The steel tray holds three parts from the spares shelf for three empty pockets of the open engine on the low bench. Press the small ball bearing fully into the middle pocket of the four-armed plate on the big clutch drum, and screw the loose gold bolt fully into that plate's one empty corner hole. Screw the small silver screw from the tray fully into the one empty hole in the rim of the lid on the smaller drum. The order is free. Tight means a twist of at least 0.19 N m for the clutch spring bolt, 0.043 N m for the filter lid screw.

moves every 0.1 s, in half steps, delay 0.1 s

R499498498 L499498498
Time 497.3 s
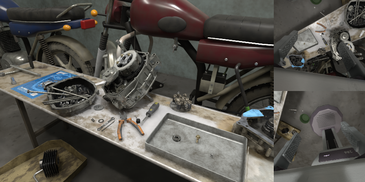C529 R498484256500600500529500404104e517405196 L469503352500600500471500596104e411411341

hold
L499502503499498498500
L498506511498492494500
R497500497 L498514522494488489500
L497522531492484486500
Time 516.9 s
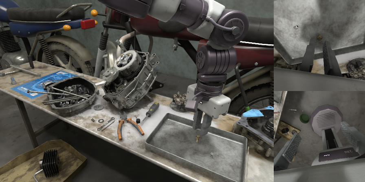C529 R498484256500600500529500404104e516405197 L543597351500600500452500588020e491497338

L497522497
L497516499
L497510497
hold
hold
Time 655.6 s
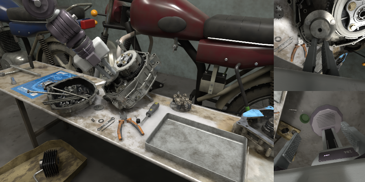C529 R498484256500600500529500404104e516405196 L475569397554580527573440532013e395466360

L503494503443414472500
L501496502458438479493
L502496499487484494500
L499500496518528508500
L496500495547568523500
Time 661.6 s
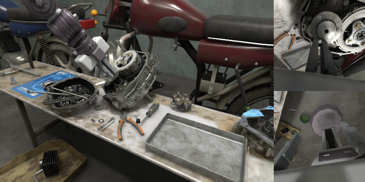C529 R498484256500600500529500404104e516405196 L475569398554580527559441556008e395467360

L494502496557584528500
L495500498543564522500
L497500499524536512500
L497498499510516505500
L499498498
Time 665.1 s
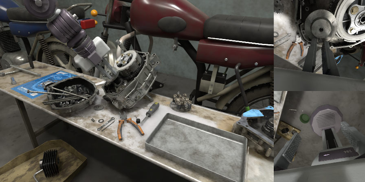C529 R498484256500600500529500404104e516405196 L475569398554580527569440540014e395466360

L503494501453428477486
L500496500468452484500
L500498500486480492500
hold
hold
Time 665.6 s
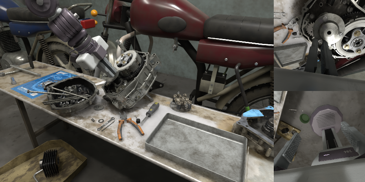C529 R498484256500600500529500404104e516405196 L476568398554580527537449578009e395467360

hold
L499498498503504501500
L497498499518524508500
L497500497533548515500e498506501
L497500497542562521500
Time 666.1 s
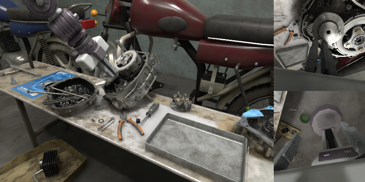C529 R498484256500600500529500404104e516405196 L476568398554580527546445570009e395467360

L497500497542562521500
L497500497529542515500
hold
hold
hold
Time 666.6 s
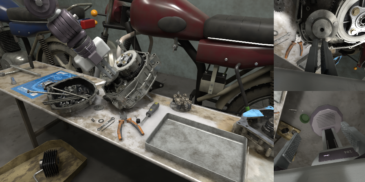C529 R498484256500600500529500404104e516405196 L475569397553580527572440535009e395467360

L497498499510516505500
L497498499520528507500
L497498499517524506500
L500498500508512503500
hold
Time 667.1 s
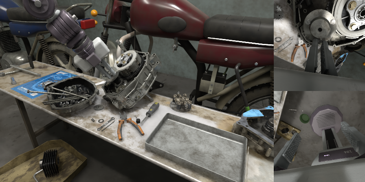C529 R498484256500600500529500404104e516405196 L475569397554580527578441520009e395467360

L500496500
hold
L500496500505506502500
L498498501515520505500
L498498501517524506500
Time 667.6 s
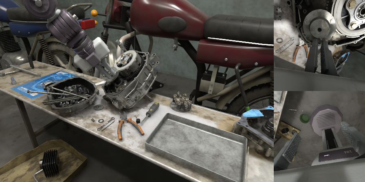C529 R498484256500600500529500404104e516405196 L475569397553580527580442516009e395466360

L500496500512516504500
hold
L503494501
hold
L503494501502500499510
L503494501502500499507
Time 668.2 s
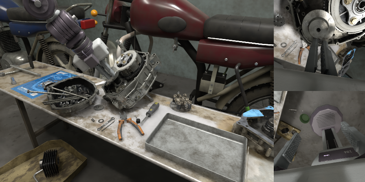C529 R498484256500600500529500404104e516405196 L474570397553580527582444505009e395466360

hold
hold
L497496497
L486480492
L473460485
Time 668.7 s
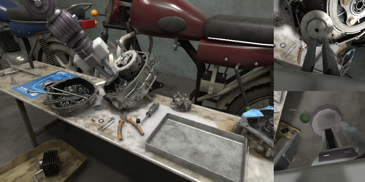C529 R498484256500600500529500404104e516405196 L474569397554580527582443504016e395466360

L457438478
L452428475
L457436478
L472454483
L486478490
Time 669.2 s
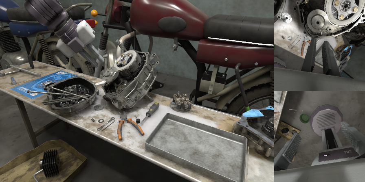C529 R498484255500600500529500404104e516405196 L465555392553580528582443504016e385456353

L495490498
hold
hold
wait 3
L497498499
hold
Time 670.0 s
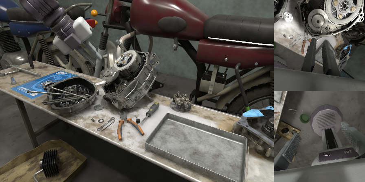C529 R498484256500600500529500404104e516405196 L464553392554580527582443504016e383454352

hold
hold
hold
hold
hold
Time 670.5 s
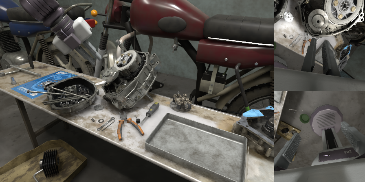C529 R498484256500600500529500404104e516405196 L464553392554580527582443504016e382454352

hold
hold
hold
hold
hold
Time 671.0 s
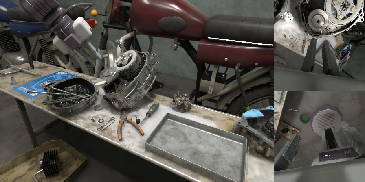C529 R498484256500600500529500404104e516405196 L464553392554580527582443504016e382454352

done
